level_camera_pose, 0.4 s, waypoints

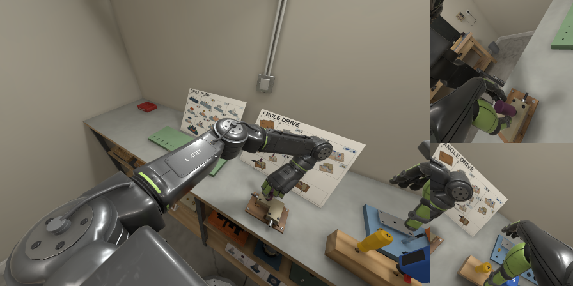R 407 293 156, 0 100 0, 58 0 81, 96, tips 15 -12 123, 21 106 124, 4 106 125, -13 107 122, -28 104 102. L 216 498 303, 0 100 -1, 91 1 42, 30, tips 16 -23 125, 24 -68 126, 6 -68 126, -10 -42 57, -22 -42 51. Base. Head 36 40. Camera 607, 0 64 77, 100 0 0
R602573289500600500558500581096t500500500i500500500m500500500r500500500l500500500 L554625326500600499591501542030t500500500i500500500m500500500r500500500l500500500 B500500500 E500500

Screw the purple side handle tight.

L554624326500600499587501549035t500502500i500496500m500496498r501502506l501503506 B500501500 E501500
